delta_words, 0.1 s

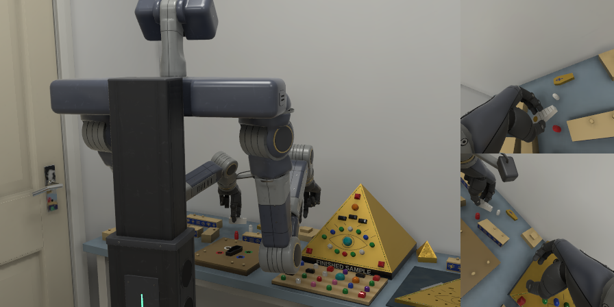R 207 492 1618, 0 100 0, 30 0 95, 40, tips 15 19 125, 23 74 125, 7 74 125, -10 40 66, -21 39 60. L 6 552 1813, 0 100 1, -15 1 -99, 17, tips 15 -32 123, 23 -63 125, 6 -64 125, -10 -43 56, -22 -42 51. Base. Camera 1423, 0 18 98, 100 2 0

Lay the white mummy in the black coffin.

R right 0 close 1t500500500i500500500m500500500l499500499 L near 30 cw 19 close 14t501486496i499506498m499507497r500501500l501501500
